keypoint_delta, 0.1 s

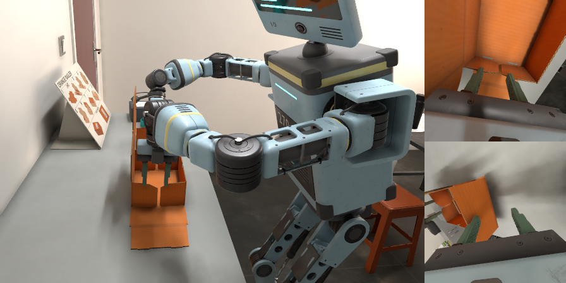R -173 489 1202, 9 85 -51, -14 52 84, 68. L -124 500 854, -4 100 -1, 99 4 17, 50. Base. Camera 594, 3 39 92, 100 -8 0

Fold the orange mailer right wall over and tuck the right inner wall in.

R505497462504479480503503492 L501508500509499501500501500 B500500500
